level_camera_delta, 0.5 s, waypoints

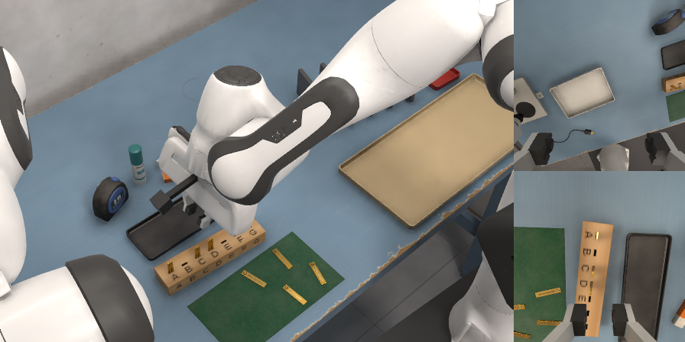R -90 997 769, -25 95 -18, -68 -4 74, 22. L -428 802 697, 2 99 10, 93 -6 36, 80. Camera 1138, 1 76 66, 100 -1 0

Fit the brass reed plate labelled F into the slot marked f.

R461558463492514503500 L500500500
